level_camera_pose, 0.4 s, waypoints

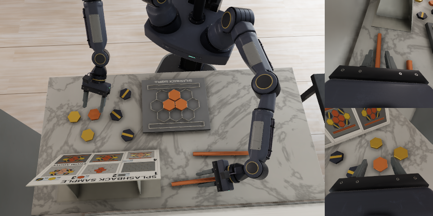R -294 1030 416, -23 65 -73, -95 0 30, 67. L 160 1037 110, -78 62 -9, -12 0 99, 33. Base. Camera 1091, 1 93 37, 100 -1 0
R427757354477565427405500530067 L540759277422562491488500599033 B500500500

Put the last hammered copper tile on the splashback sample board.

R426759354477564427405500530067
